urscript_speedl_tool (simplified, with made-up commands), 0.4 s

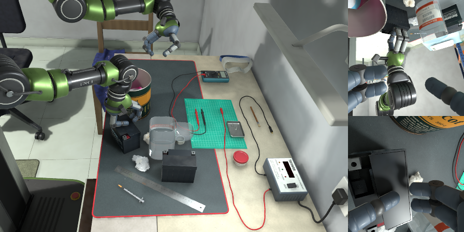R -101 768 797, 33 92 22, 77 -39 51, 12, tips 0 -16 132, 12 13 131, -12 13 131. L -20 573 947, -28 57 -77, 86 -21 -47, 46, tips 0 32 129, 12 -31 131, -12 -31 130. Base. Camera 862, 5 67 74, 100 -7 0

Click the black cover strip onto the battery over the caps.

right: speedl(in_tool([-0.027, -0.010, -0.180, -0.31, 0.00, 0.00]), a=5)
right: rq_move(135)
right: set_thumb([0.000, -0.025, 0.001])
right: set_index([0.000, 0.041, 0.010])
right: set_middle([0.000, 0.041, 0.010])
left: speedl(in_tool([-0.002, 0.000, 0.001, 0.00, 0.00, 0.00]), a=5)
left: rq_move(163)
left: set_thumb([0.000, 0.000, 0.000])
left: set_index([0.000, 0.000, 0.000])
left: set_middle([0.000, 0.000, 0.000])
set_base([0.000, 0.000, 0.000])
